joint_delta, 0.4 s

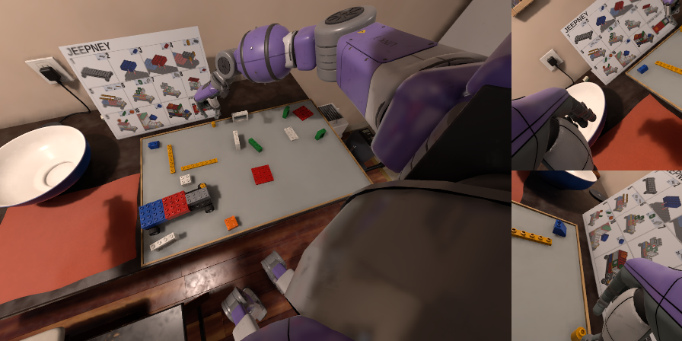R joints 103 45 -100 67 105 -33 -25, 629 -241 67, -1 0 -100, 80 60 -1, 16, tips 15 25 125, 15 69 126, 7 43 74, -10 40 66. L joints 104 76 -78 106 87 -53 -1, 515 309 222, 0 0 -100, -87 50 0, 96, tips 15 12 123, 21 -106 124, 4 -106 125, -13 -107 122. Torso joints 421. Base. Head -41 61. Camera 139 -43 534, 37 -32 -87, -66 -75 0

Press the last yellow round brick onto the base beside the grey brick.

R484491487484521530474499t500500500i500499500m500500500r500500500 L499500500500500501500500 B500500500
